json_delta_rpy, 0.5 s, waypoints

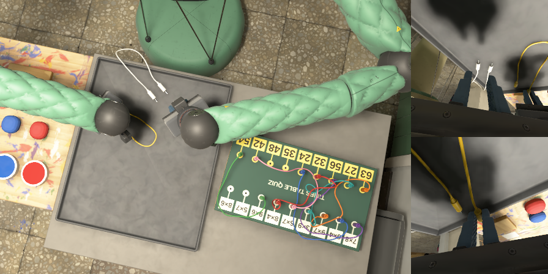R 579 -237 48, -29 -44 -85, 83 -56 1, 11. L 585 6 114, -43 -30 -85, 58 -82 0, 26. Base. Camera 801 86 1137, -13 0 -99, -1 100 0

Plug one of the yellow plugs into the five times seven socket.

{"right": {"position": {"x": -2.6, "y": -14.1, "z": 33.3}, "rotation": {"roll": 17.3, "pitch": -10.5, "yaw": 18.1}, "grip": 0.00}, "left": {"position": {"x": -6.2, "y": -34.7, "z": 0.9}, "rotation": {"roll": -0.5, "pitch": 0.0, "yaw": 2.8}}, "base": {"forward": -0.1, "left": 0.0, "turn_left": 0.0}}
